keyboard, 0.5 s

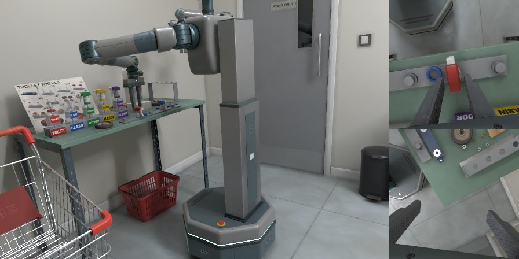R -83 5 2230, 0 100 0, -27 0 96, 125. L -375 301 1751, 0 100 0, -61 0 -79, 38. Base. Camera 1222, -2 26 96, 100 8 0

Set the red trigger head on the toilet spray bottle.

L> f9 x38
